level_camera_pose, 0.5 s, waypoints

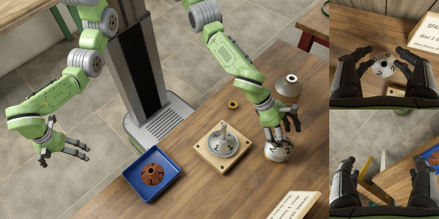R -454 785 387, 0 100 0, 100 0 9, 126, tips 18 -74 147, 18 74 147, -18 74 147, -18 -74 147. L 299 809 422, 53 77 -36, -57 0 -82, 50, tips 19 33 147, 18 -33 147, -18 -33 147, -18 33 147. Base. Camera 943, -11 81 57, 99 14 0
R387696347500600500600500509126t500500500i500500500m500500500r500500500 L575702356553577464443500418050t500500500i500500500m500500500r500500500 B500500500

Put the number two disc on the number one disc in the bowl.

L574708356552577463443500418033t500494500i500506500m500506500r500494500
